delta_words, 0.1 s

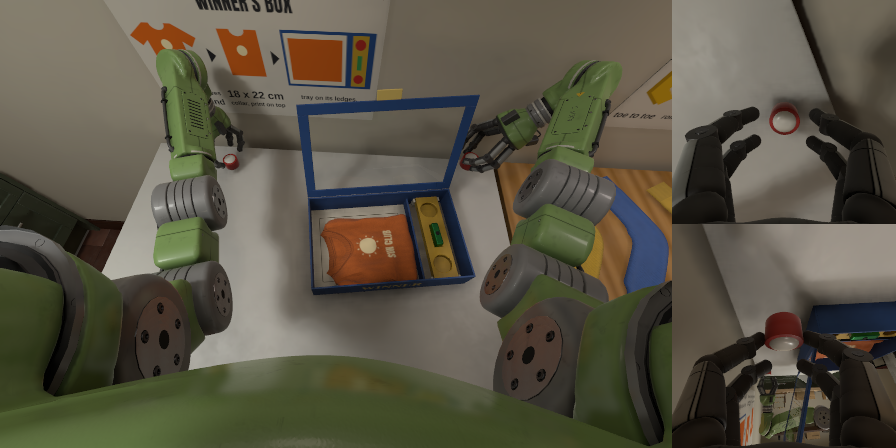R 343 561 469, -64 77 -8, 8 -3 -100, 38, tips 18 -27 147, 18 27 147, -18 23 146, -18 -23 146. L -319 623 532, 0 100 0, 55 0 83, 55, tips 18 35 147, 18 -35 146, -18 -36 147, -18 36 146. Base. Camera 678, 0 90 44, 100 0 0

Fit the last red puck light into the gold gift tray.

R right 0 close 16t500506499i500489498m500494499r500506499 L down 8 ccw 1 close 1t500500500i500500500m500500500r500500500 B500500500
